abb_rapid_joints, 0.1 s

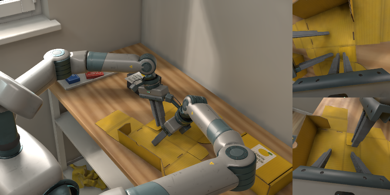R joints 94 27 -100 88 -70 56 -35, 660 -1 19, 1 50 -86, 100 -1 0, 81. L joints 89 24 -88 75 -79 76 -130, 712 55 25, 0 -34 -94, 0 94 -34, 14. Torso joints 535. Base. Camera -234 -704 1034, 60 54 -59, 68 -73 3
T_ROB_R: MoveAbsJ [93.7,26.9,-100.0,88.3,-69.7,55.9,-35.1], vmax, fine, tool0;
T_ROB_R: g_MoveTo 80.7;
T_ROB_L: MoveAbsJ [88.6,24.2,-87.7,75.5,-78.9,75.9,-130.3], vmax, fine, tool0;
T_ROB_L: g_MoveTo 13.6;
Set_torso [535.2];
Set_base [0.0,0.0,0.0];

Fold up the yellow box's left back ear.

T_ROB_R: MoveAbsJ [92.9,26.6,-100.7,88.3,-70.5,55.1,-34.9], vmax, fine, tool0;
T_ROB_R: g_MoveTo 82.1;
T_ROB_L: MoveAbsJ [90.0,25.3,-87.6,77.9,-78.4,77.0,-128.7], vmax, fine, tool0;
T_ROB_L: g_MoveTo 20.6;
Set_torso [537.1];
Set_base [0.0,-0.1,0.0];
